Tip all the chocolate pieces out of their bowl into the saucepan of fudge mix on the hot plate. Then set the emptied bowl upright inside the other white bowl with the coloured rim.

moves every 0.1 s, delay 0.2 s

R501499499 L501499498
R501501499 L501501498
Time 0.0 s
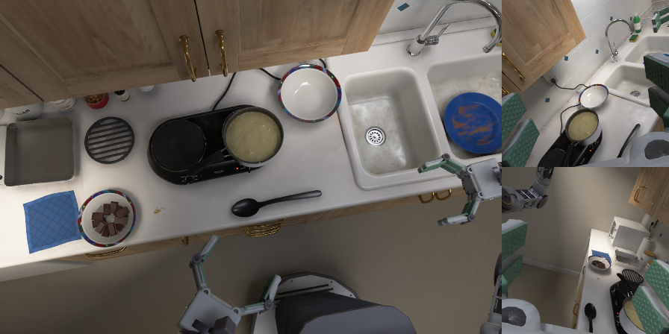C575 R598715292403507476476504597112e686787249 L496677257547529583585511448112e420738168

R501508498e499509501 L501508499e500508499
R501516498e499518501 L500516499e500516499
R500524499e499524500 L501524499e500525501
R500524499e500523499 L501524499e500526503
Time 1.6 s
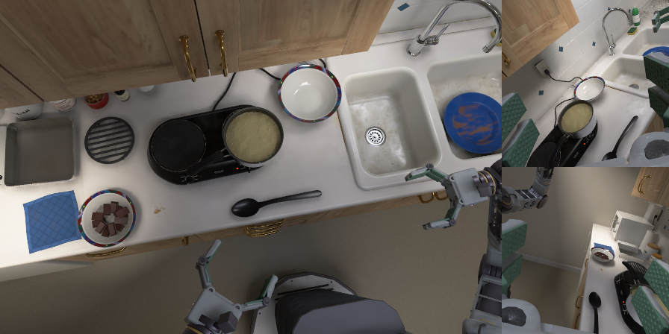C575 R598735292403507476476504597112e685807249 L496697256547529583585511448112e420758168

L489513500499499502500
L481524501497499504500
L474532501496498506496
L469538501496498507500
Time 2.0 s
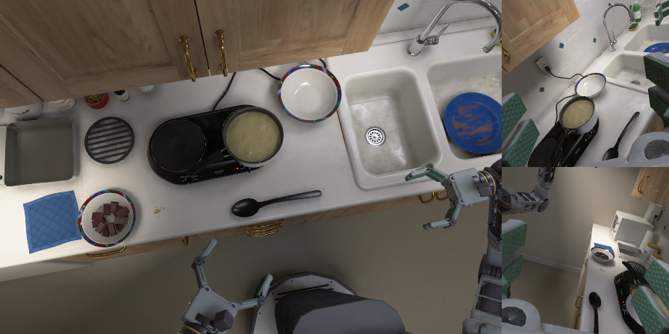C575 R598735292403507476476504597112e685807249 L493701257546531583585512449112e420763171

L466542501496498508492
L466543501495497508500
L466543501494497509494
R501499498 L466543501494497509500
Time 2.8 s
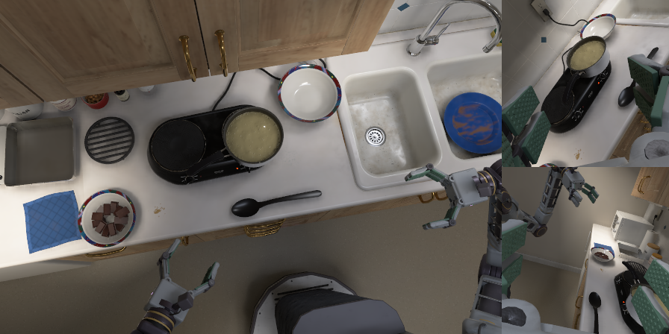C575 R598735292403507476476504597112e686807249 L464737259532550581584524452090e432801180

L466543503494497510489
L466543503494496510500
L466543503494496511488
L466542504493497511500
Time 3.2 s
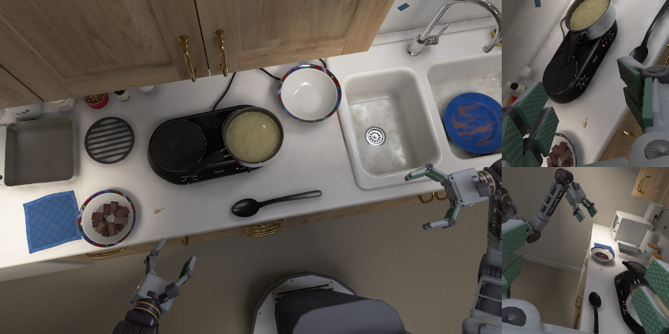C575 R598735292403507476476504597112e685807249 L447759261520561577582533453072e441813172

L466543505493497511487
L466543505493496512500
L467542506493496513488
L466542507493495514500
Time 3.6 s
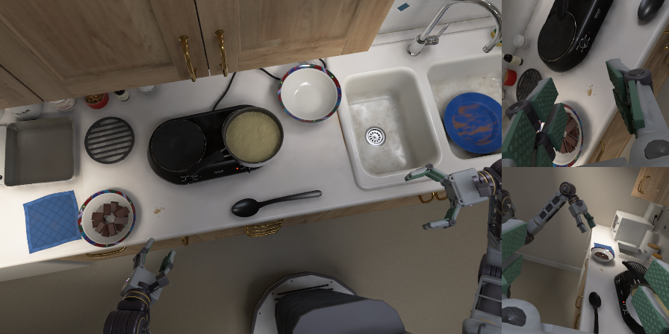C575 R598735292403507476476504597112e685807249 L434776263508569572579540453051e444816165

L467542507492495514493
L467542508491495515500
L468541509491495516500
L470539510491495517500
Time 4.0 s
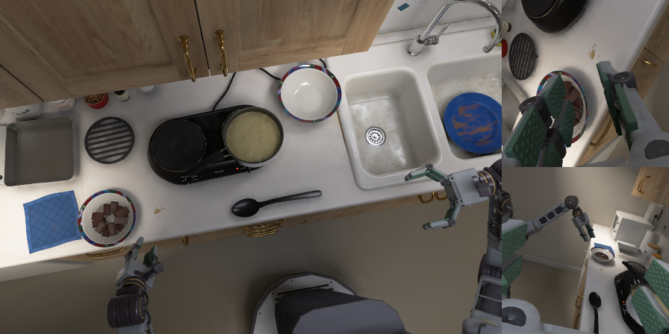C575 R598735292403507476476504597112e685807249 L420795266489577563573549452036e446817157

L473536510491495517500
L478529510492495516500e490489501
L483522509493496514500
L489514507495497510500
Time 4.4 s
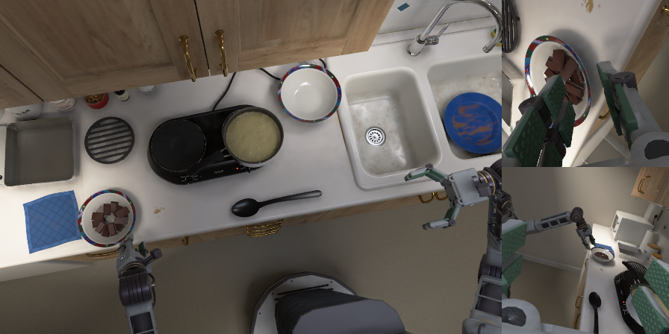C575 R598735292403507476476504597112e685807249 L406813271464579549562560449036e442811153

L494507504497498507500
L498502502
hold
hold
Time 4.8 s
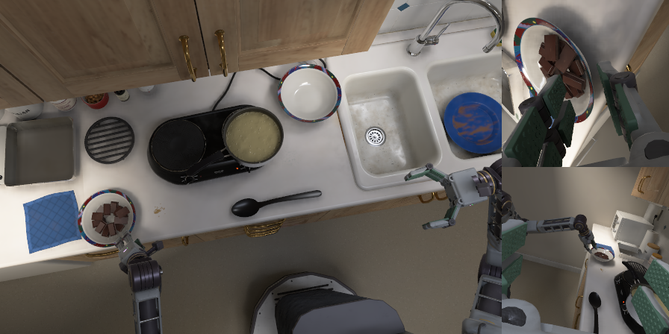C575 R598735292403507476476504597112e685807249 L403818273454578543557563448036e440808154

hold
L501498499
hold
L502497498
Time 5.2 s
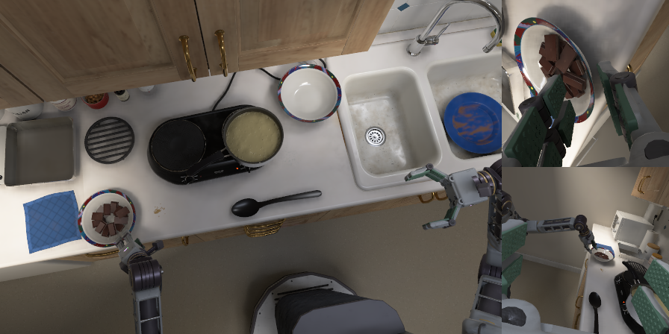C575 R598735292403507476476504597112e685807249 L403818273454577543557563448036e440808154

hold
hold
hold
L498502501
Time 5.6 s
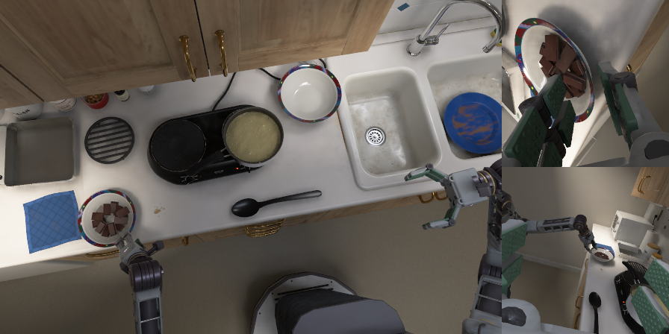C575 R598735292403507476476504597112e685807249 L403818273454577544557563448036e440808154

L495507503
L492514506
L490518509
L489518509
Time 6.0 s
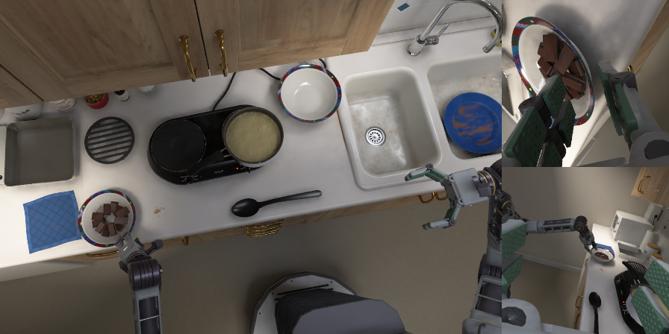C575 R598735292403507476476504597112e685807249 L401821274454577543557563448036e439808154

L491515508
L493512506
L495509505
L496507503
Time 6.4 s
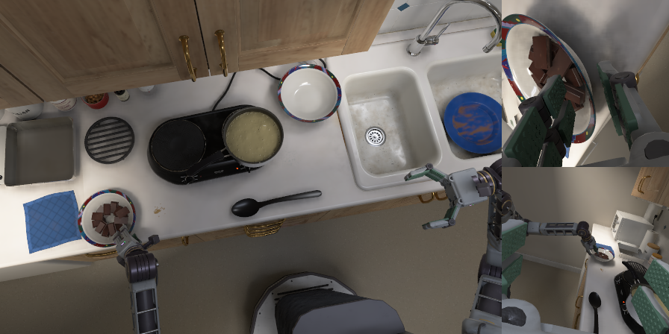C575 R598735292403507476476504597112e685807249 L397829279454578543557563448036e439808157

L497505503
L498502501
L500499500
hold
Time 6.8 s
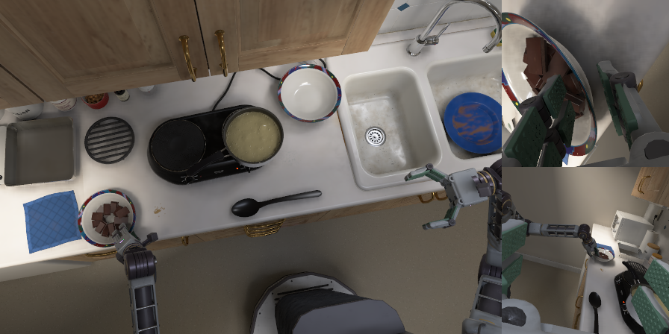C575 R598735292403507476476504597112e686807249 L395832280454578543557563448036e438808158

L501498499500500500464
hold
hold
hold
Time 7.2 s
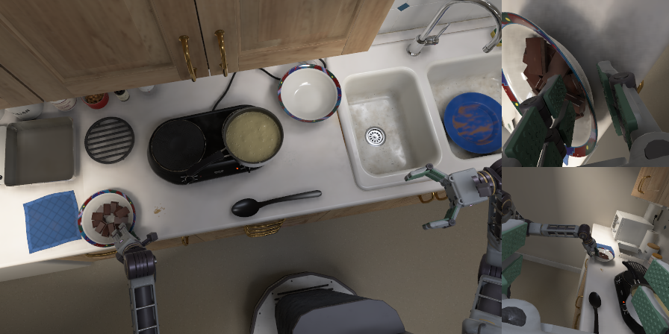C575 R598735292403507476476504597112e686807249 L395832280454578543557563447023e438808158

hold
hold
hold
hold
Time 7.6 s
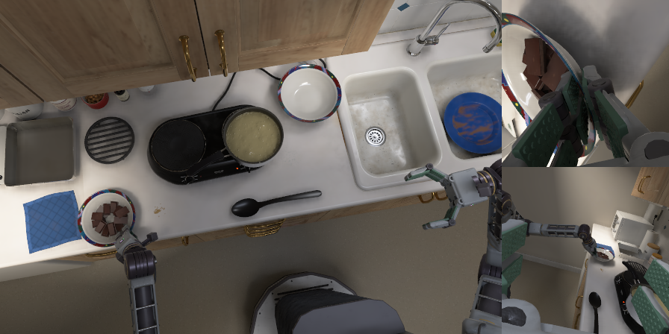C575 R598735292403507476476504597112e685807249 L395832280454578543557563447007e438808158

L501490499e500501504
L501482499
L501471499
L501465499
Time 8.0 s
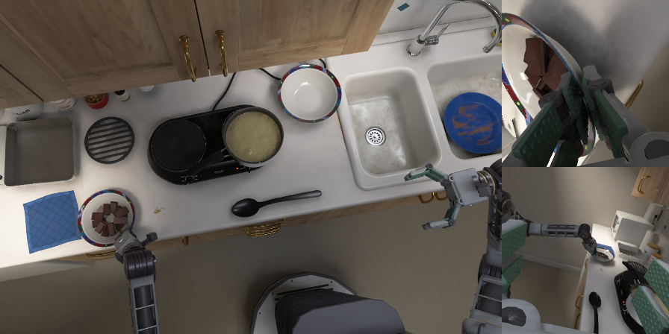C575 R598735292403507476476504597112e686807249 L395831280454578543557563447007e438808158

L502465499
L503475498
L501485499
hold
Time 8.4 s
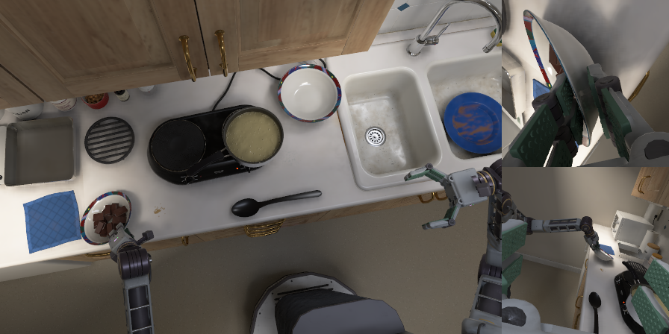C575 R598735292403507476476504597112e685807249 L395819280455578543558562447018e436805160

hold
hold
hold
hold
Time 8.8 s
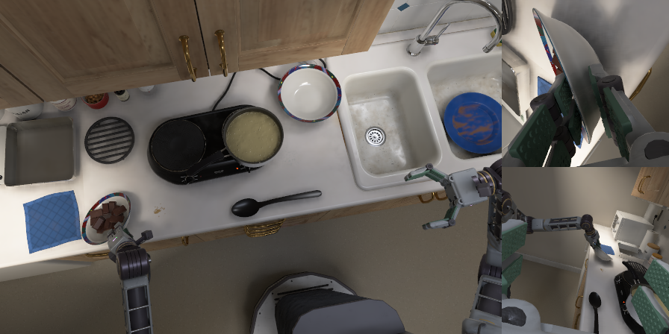C575 R598735292403507476476504597112e686807249 L395817280454578543557563447019e435804161

hold
L501503499
L501507499
L502515499502500502500e507509497
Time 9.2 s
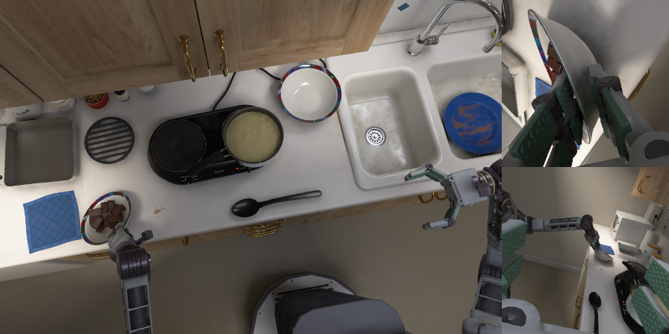C575 R598735292403507476476504597112e686807249 L395818280455579542558562447014e435804161

L502521498e508511497
L501516499
L501513499
L501508499
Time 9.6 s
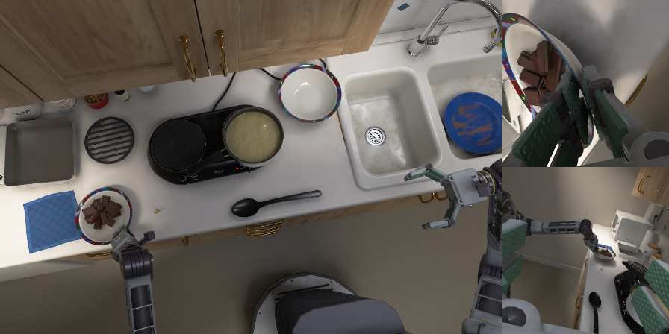C575 R598735292403507476476504597112e686807249 L395826280455578543558562447007e437806160

L502507499501500501513
L502506498
hold
hold
